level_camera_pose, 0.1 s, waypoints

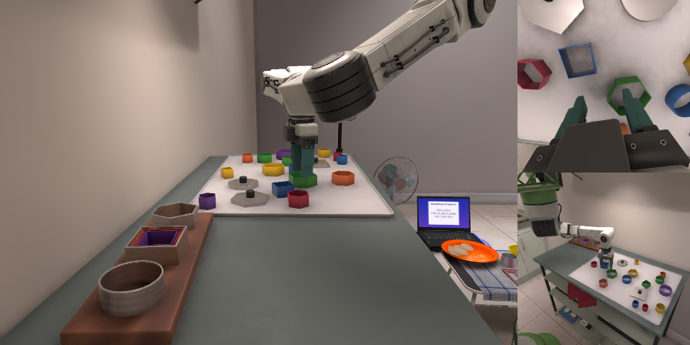R 108 229 931, 0 100 0, -27 0 96, 59. Base. Camera 289, -1 25 97, 100 3 0
R527557483500600500473500596059 B500500500

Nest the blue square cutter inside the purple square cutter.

R527557483500600500474500596059 B507511500
